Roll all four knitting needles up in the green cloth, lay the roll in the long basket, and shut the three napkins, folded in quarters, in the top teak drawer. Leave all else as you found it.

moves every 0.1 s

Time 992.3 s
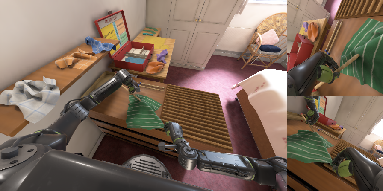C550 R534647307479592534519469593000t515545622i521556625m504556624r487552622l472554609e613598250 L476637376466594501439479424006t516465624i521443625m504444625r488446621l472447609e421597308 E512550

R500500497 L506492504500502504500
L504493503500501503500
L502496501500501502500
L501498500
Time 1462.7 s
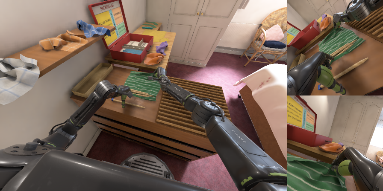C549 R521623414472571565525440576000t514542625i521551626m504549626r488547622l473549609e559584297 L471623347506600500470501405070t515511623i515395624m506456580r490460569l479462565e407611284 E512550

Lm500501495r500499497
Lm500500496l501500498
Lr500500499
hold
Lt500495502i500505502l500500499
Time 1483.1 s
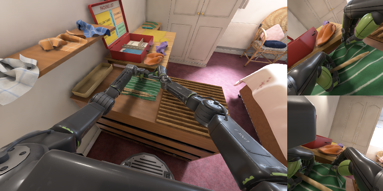C550 R521620413472571565525440576000t514542625i521551626m504549626r488547622l473549609e561582297 L498636412517598510467515407001t518466606i519444608m507455563r490457556l478459551e449592316 E512550

Lt500496499i500504498m500500502r500500502l500500501
Lt500499499i500499499m500501507r500502506l501502503
Lt500501500i500496500m500501507r500502505l501503506
Lr500502507l500502506
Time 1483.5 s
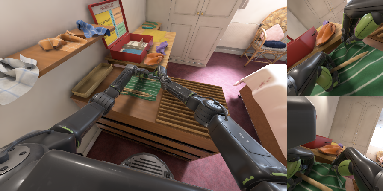C550 R521620413472571565525440576000t514542625i521551626m504549626r488547622l473549609e561582297 L498636412517598510467515407002t517466606i518441608m507456569r490459561l479461555e449592316 E512550

Li499497500m500500502
Lt500503501i499496500m500500504r500500502l500499503
Lt500503500m500501503r500500501
Lm500500502
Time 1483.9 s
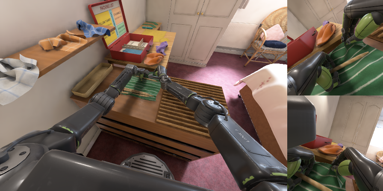C550 R521620413472571565525440576000t514542625i521551626m504549626r488547622l473549610e561582297 L498636412517598510467515407007t517469606i518437608m507457573r490460565l478461559e449592316 E512550

Lm500500501
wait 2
L500495499
L500490498
L500487498
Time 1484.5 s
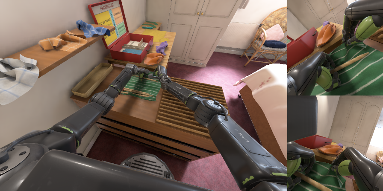C550 R521620413472571565525440576000t514542625i521551626m504549626r488547622l473549609e561582297 L498634412517598510467516407008t517470606i518436608m507457574r490460566l479461560e449591316 E512550

L500486497500500499500
L499486497
L498488496
L496489491499500500500
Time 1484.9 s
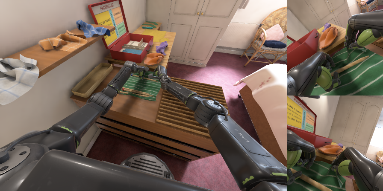C550 R521620413472571565525440576000t514542625i521551626m504549626r488547622l473549609e561582297 L498629411518598510467516407008t517470606i518436608m507457574r490460566l479461560e447592316 E512550

L492491484498500501500t500501500
L487492476497499502500
L484493470497499503500
L484494468497499503500e475513488
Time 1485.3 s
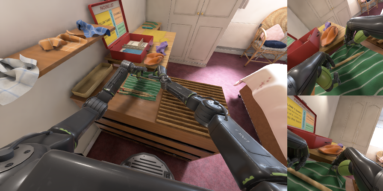C550 R521620413472571565525440576000t514542625i521551626m504549626r488547622l473549609e561582297 L492626402515599507468512406009t517471606i518436608m507457574r490460566l479461560e439598312 E512550

L484496469497499503500i500499499
L485498472497500503500
L487500475497500503500i500499500
L488501476497500503500
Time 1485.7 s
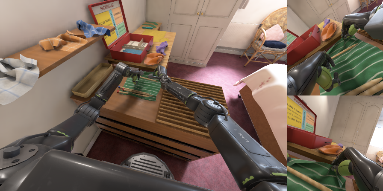C550 R521620413472571565525440576000t514542625i521551626m504549626r488547622l473549609e561582297 L485626390511599504468507405010t517471606i518435607m507457574r490460566l479461560e429602307 E512550

L488502476497500503500
L488502478498500503500
L490501480498500503500t500501500
L492501484
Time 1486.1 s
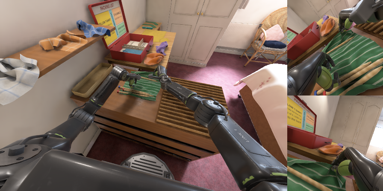C550 R521620413472571565525440576000t514542625i521551626m504549626r488547622l473549609e561582297 L480627381507600501468503405010t517471606i518435608m507457574r490460566l479461560e423605302 E512550

L494501488499500502500
L497500493
hold
hold
hold
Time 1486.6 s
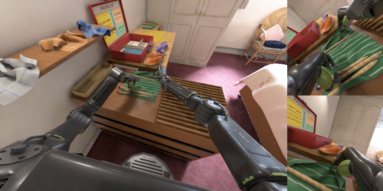C550 R521620414472571565525440576000t514542625i521551626m504549626r488547622l473549609e561582297 L478627377505600500468502405011t517472606i518435608m507457574r490460566l479461560e421606300 E512550

hold
hold
L496500495499499500500
L492501491499498500500
L489502488500497500500
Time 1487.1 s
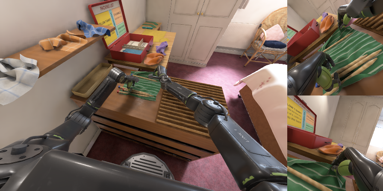C550 R521620413472571565525440576000t514542625i521551626m504549626r488547622l473549609e561582297 L477628376505600499469501405011t517472606i518435608m507457574r490460566l479461560e420607299 E512550

L488503487500496500500
L487504486499496500500
L488504487499496500500
L490504490
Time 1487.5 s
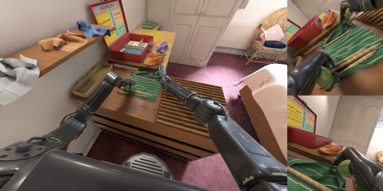C550 R521620414472571565525440576000t514542625i521551626m504549626r488547622l473549609e561582297 L471630371505600499475500403011t517472606i518435608m507457574r490460566l479461560e415609294 E512550

L494505493500498501500
L498505496
L500505498
L500505499
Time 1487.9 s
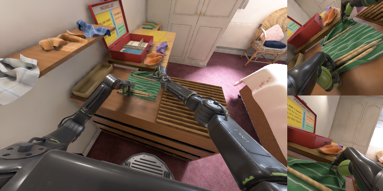C550 R521620414472571565525440576000t514542625i521551626m504549626r488547622l473549609e561582297 L469632369505600499477500403011t517472606i518435608m507457574r490460566l479461560e413610292 E512550

L500506499
L501505499
L501506499499500500500
L501505499
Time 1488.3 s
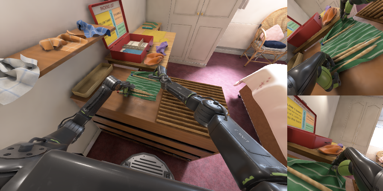C549 R521620414472571565525440576000t514542625i521551626m504549626r488547622l473549609e561582298 L469634369505600500477501403011t517472606i518435607m507457574r490460566l479461560e413610291 E512550

R501499499 L500507498
hold
hold
hold
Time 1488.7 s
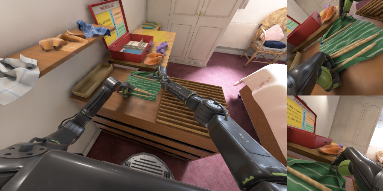C550 R521620413472571565525440576000t514542625i521551626m504549626r488547622l473549609e561582297 L469636369505600498477499403011t517472606i518435608m507457574r490460566l479461560e414611290 E512550

hold
Lt500499500i500501500
Lt500495500i500505500
hold
Li501505500
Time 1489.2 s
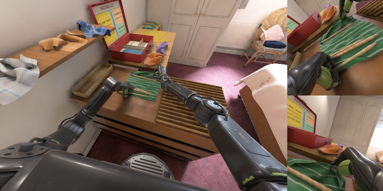C550 R521620414472571565525440576000t514542625i521551626m504549626r488547622l473549609e561582297 L469636369505600498477499403004t517467606i518439608m507457574r490460566l479461560e414611290 E512550

Lt500498500i501505500
Li501505500
Lt500498500i500500499
Lt500496500
